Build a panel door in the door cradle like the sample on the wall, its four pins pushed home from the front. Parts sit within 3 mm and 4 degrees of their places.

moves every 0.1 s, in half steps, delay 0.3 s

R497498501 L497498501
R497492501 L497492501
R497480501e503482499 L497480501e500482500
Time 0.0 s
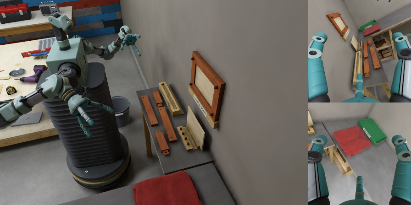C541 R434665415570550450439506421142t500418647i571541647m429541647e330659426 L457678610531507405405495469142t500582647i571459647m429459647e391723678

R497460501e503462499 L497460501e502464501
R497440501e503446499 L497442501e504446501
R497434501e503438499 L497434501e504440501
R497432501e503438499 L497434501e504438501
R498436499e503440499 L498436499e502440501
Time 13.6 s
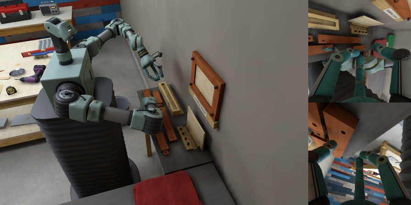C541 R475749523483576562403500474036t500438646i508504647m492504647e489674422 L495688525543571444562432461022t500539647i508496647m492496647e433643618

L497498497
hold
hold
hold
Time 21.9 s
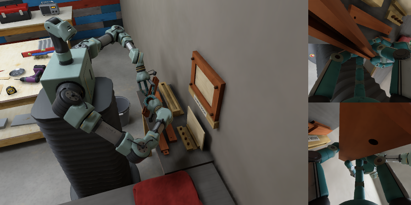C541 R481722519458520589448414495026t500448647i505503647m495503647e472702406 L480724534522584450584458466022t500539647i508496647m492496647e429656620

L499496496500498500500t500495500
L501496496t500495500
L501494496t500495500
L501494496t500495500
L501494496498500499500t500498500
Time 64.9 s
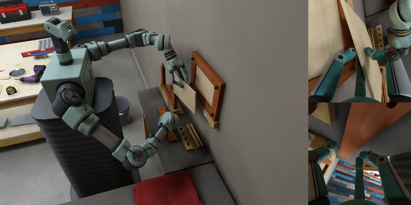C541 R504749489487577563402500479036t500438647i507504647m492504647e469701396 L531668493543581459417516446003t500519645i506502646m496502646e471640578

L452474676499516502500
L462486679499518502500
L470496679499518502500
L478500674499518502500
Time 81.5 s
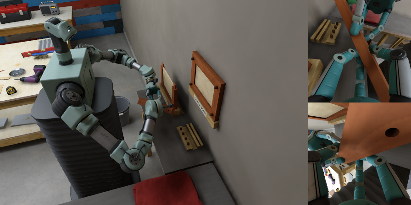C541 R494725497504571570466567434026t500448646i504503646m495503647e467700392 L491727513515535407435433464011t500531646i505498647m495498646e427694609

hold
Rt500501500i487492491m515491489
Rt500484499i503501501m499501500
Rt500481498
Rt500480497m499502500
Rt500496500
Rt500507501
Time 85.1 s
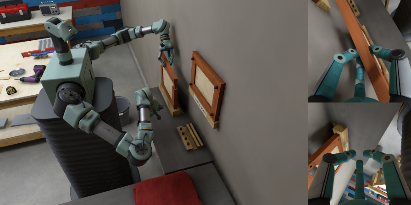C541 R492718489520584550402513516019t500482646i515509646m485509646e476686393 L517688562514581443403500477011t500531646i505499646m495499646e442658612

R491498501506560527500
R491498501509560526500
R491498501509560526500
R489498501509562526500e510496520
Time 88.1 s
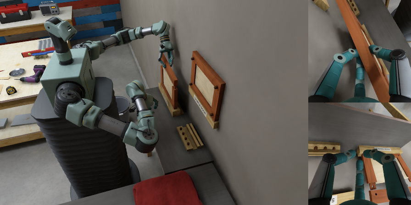C541 R488718491531589534498465594019t500482646i515509646m485509646e483681404 L517689562514580442403500476011t500531646i505499646m495499646e442659612

L499510497
L497512497
L497512497
L496508501
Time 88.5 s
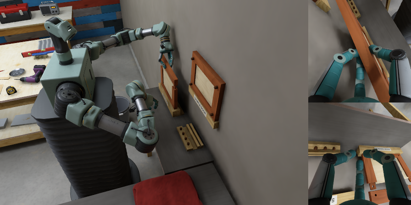C541 R488718491531589534498465594019t500482646i515509646m485509646e483681404 L517691562514578439403499476011t500531646i505499646m495499646e442661612

L497504503
L496502505498500499500
L497502503
L496504501496500499500
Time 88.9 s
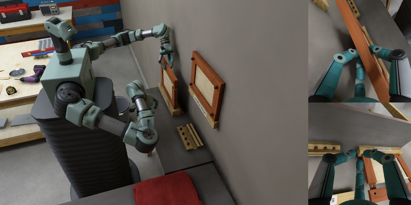C541 R488718491531589534498465594019t500482646i515509646m485509646e483681404 L517693562514578439403499476011t500531646i505499646m495499646e441662612

L496504499496500499500
L497504497
L499504496
L499506497
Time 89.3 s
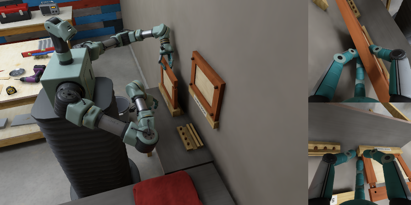C541 R488718491531589534498465594019t500482646i515509646m485509646e483681404 L517694563514577438403499476011t500531646i505499646m495499646e440663612

L499510497
L497512497
L497512497
L497512497
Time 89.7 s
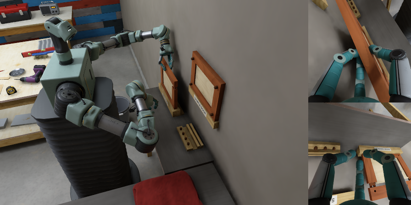C541 R488718491531589534498465594019t500482646i515509646m485509646e483681404 L517696563514577437403499476011t500531646i505499646m495499646e440664612

L497512497
L497512497
L499510497
L499508497
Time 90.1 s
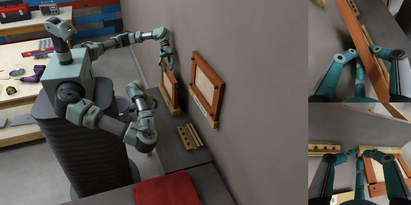C541 R488718491531589534498465594019t500482646i515509646m485509646e483681404 L517698563514577437403499476011t500531646i505499646m495499646e440665612

hold
L497502497
hold
R499498497
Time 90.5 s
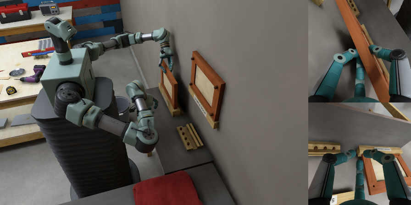C541 R488718491531589534498465594019t500482646i515509646m485509646e483681404 L517699563514576437403499476011t500531646i505499646m495499646e440666612

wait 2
Lt500508500i501498499m499498500
Lt500513500i502497500m498497500
Lt500515499
Lt500510500
Lt500500501
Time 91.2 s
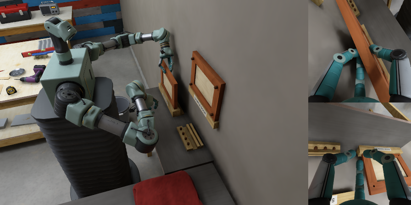C541 R488718491531589534498465594019t500482646i515509646m485509646e483681404 L517700562514576437403498476020t500539646i507497647m493497646e440666612

Lt500495501
Lt500494501
hold
hold
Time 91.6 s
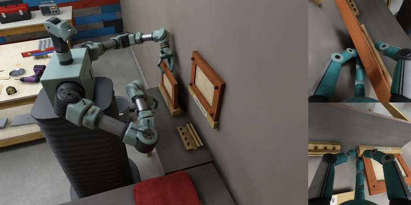C541 R488718491531589534498465594019t500482646i515509646m485509646e483681404 L517700562514576437403499476024t500543646i507496647m493496646e440666612

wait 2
R506498494496500507500 L499482510t500492500i508495500m492495500
R519500487492500512500 L497466522t500488500
R544504474490500520500 L496452532504504495500t500488500
R565510460490500524500 L491448529509508490500t500499500i498501500m502501500
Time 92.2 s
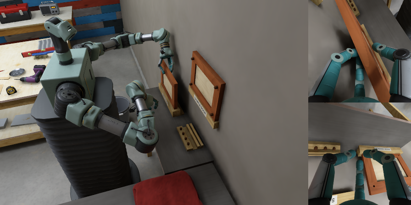C541 R488718491530589534498465594019t500482646i515509646m485509646e483681404 L517700563514576437403498477022t500538647i508495647m492495646e440666612

R585516443491498529500 L483450501521516481500t500497498i493504496m507504496
R596522428495498530500e482506459 L475454465530524472500t500488495i482510489m518510489
R605526414497498529500 L466458422542536461500t500478490i476514481m524514481
R610532405498498525500 L458462394553548454500t500501502i509495504m491495504
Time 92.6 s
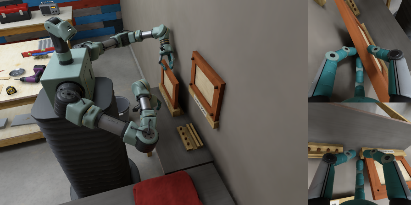C541 R495719487521593529501470595019t500482646i515509646m485509646e483678400 L516694567515578439402502479024t500529647i513492647m487492646e439662614

R615536396498496520500 L448468372561560448500t500504505m490491506
R618542393497494516500 L439476363564570445500
R617550395494492511500 L431486361564578443500t500498501
R613558404494492505500 L424494363562580444500t500497499i497501499m502501499e568492446
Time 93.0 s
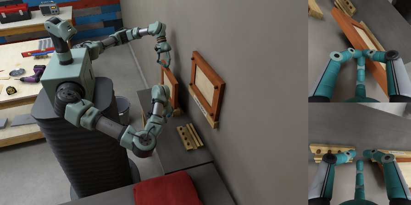C541 R514724473505596527504473596019t500482646i515509646m485509646e480679394 L511688554522588457404527506013t500521645i510495644m490495644e440659613

R594566423 L428500378554576448500t500490495i487507493m513508493
R573572441497496497500 L434504397546570456500t500498499i497502498m503502498
R544570466499496496500 L452504428534556465500t500500502i504498502m496498502
R520560483499498496500 L466504454525542474500t500503503m492495504
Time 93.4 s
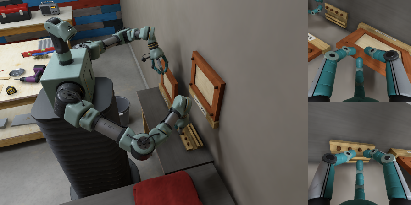C541 R530732459499597525502475597019t500482646i515509646m485509646e480680395 L502687536533591475424542549018t500519646i514492646m487492646e449656606

R506540495 L481502475516526484500
R500522500
R500508500 L493500496503508497500
R498502499
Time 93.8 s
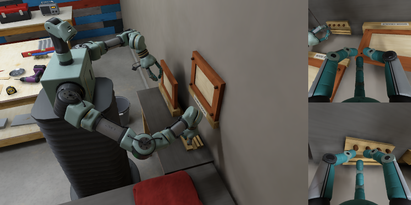C541 R537744453499597525500475597019t500482646i515509646m485509646e479685398 L495687524544587480453541578018t500518647i514492647m486492646e455656601

L496498499
L498498499500500500500
hold
hold
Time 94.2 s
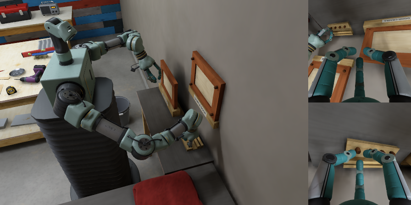C541 R538745453500597524500476597019t500482646i515509646m485509646e479686398 L495688524545587480456541580019t500518647i515492647m485491646e455657601

hold
L496496499
hold
R497496501
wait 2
R497502503
R497508503
R495516503
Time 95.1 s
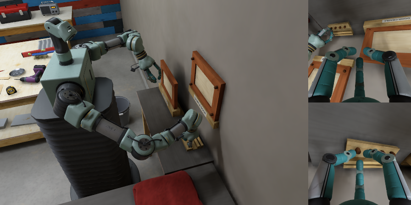C541 R538745453500597524500476597019t500482646i515509646m485509646e479686398 L495688524545587480456541580019t500518647i515492647m485491646e455656601

R496522501 L498498499
R496522499
R498518499
hold
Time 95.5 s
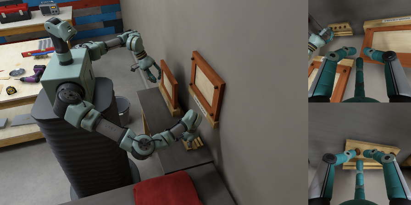C541 R537747453500597524500476597019t500482646i515509646m485509646e479687399 L495688524545587480456541580019t500518647i515492647m485491646e455656601

hold
hold
hold
Rt500504500i497498500m503498500
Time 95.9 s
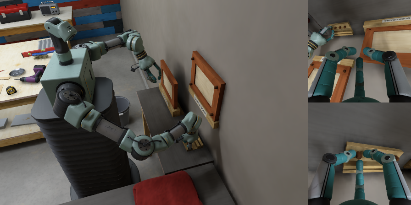C541 R537750453500597524500476597019t500482646i515509646m485509646e478688400 L495688524545587480456541580019t500518647i515492647m485491646e455656601

Rt500505500m504497500
Rt500505500i496498500
Rt500505500i496498500m504497500
Rt500499500i496498500m501500500
Rt500503499i497498499m504498498
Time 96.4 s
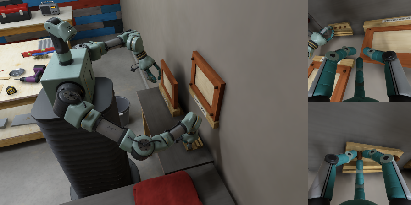C541 R537750453500597524500476597012t500486647i512507646m488507647e478689400 L495688524545587480456541580019t500518647i515492647m485491646e455656601

Rt500506497i493496496m508495495
Rt500510495i491494493m511493493
R497496501t500507496i492496495m509495495
R497482501i493496496
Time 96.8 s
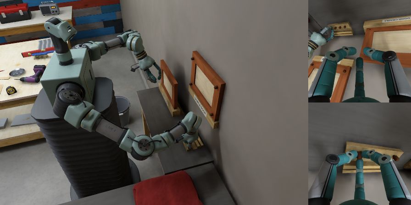C541 R537750453500597524500476597010t500487647i511507647m489507647e478688400 L495688524545587480456541580019t500518647i515492647m485491646e455656601

R497466501
R497452501497494495500
R497446503490488491500
R495440515478472478500
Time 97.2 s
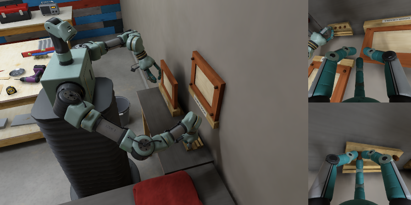C541 R537748453500597524500476597009t500487646i511506646m489506646e479688399 L495688524545587480456541580019t500518647i515492647m485491646e455656601

R493440529464456468500t500507497i492495496
R486442558453438458500m509494495
R473454586443424448500t500508497i491495495
R454470611439416441500
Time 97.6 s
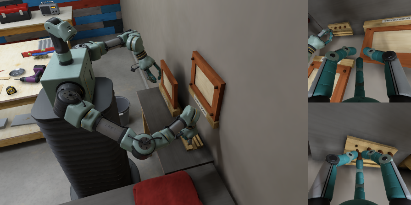C541 R537739456509599513483488598009t500487646i511506646m489506646e480683399 L495688524545587480456541580019t500518647i515492647m485491646e455656601

R435488631438412436500t500508496e515524591
R415506641443412434500m510494495
R400520649448412431500i490495495
R390528648453416429500t500508496i490494494m510494494
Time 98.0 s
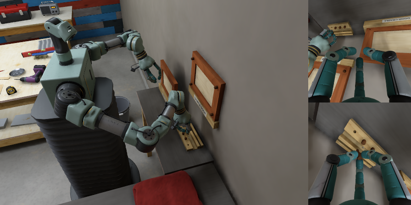C541 R533735469534594494449524582009t500487647i511506646m489506646e484682408 L495688524545587480456541580019t500518647i515492647m485491646e455656601

R386532646458418428500t500509496i489494494m511493494
R387534643462424427500
R393532638465428426500
R410528631468434423500t500509495
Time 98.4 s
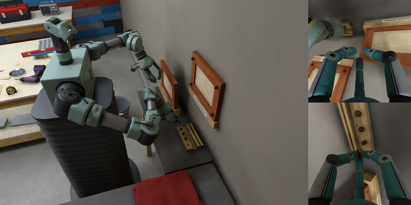C541 R518738492569572495436564542009t500487646i511506646m489506646e482692425 L495688524545587480456541580019t500518647i515492647m485491646e455656601

R435520620472440424500e475516612
R475512593477452434500e489490593
R510504562482464450500e503470568
R533500534489478469500e511464543
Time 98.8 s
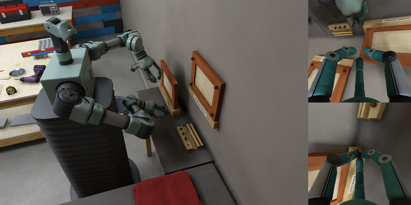C541 R504743513591540514459591507009t500488646i511506646m489506646e476700443 L495688524545587480456541580019t500518647i515492647m485491646e455656601

R540498519
R530498510
R518496504
hold
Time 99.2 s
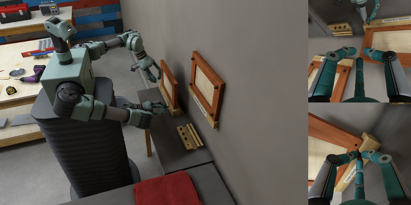C541 R507743522594521526480598495009t500488646i511506646m489506646e477696451 L495688524545587480456541580019t500518647i515492647m485491646e455656601

R503496499
hold
hold
hold
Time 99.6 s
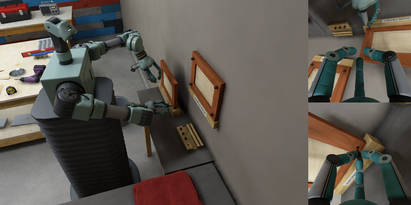C541 R510743523594520527481598494009t500488646i511506646m489506646e478694452 L495688524545587480456541580019t500518647i515492647m485491646e455656601

hold
hold
hold
R497498497
R497498495
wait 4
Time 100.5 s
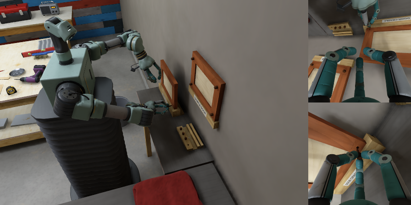C541 R510743523594520527480598495009t500488646i511506646m489506646e478694452 L495688524545587480456541580019t500518647i515492647m485491646e455656601

Rt500507497i491495495m509494495
R501498496t500506497i493495496m508495496
R503498497i494496496m507495496
R507498498t500505498i494497497m506496497
R506498500i495497497
R508498501t500505498m505496497
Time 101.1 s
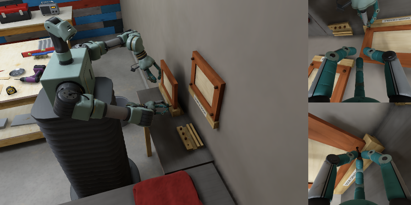C541 R510743523594520527480598495009t500487646i511506646m489506646e478694452 L495688524545587480456541580019t500518647i515492647m485491646e455656601

R508496501i495498498
R508496501t500505498m505497498
R508496501
R508496501
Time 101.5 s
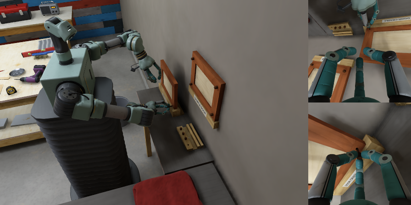C541 R511743523594520527480598495010t500487647i511506646m489506646e478694452 L495688524545587480456541580019t500518647i515492647m485491646e455656601

R510496501i496497498
R512496502t500504498
R512496502
R512496502
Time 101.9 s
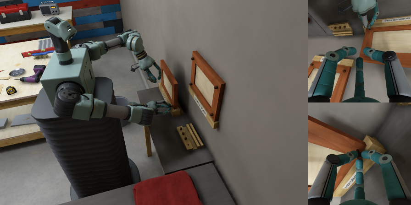C541 R513743523594520527480598495010t500487647i511507646m489506647e479693453 L495688524545587480456541580019t500518647i515492647m485491646e455656601

R508496501
hold
hold
R500496500
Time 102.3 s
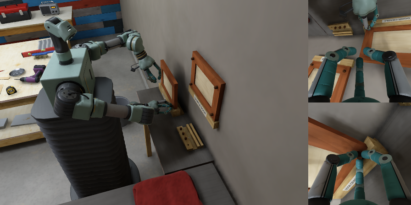C541 R515743524594520527480598495010t500487647i512506646m489506647e479692453 L495688524545587480456541580019t500518647i515492647m485491646e455656601

hold
hold
hold
Rt500503498i497498498m503497498
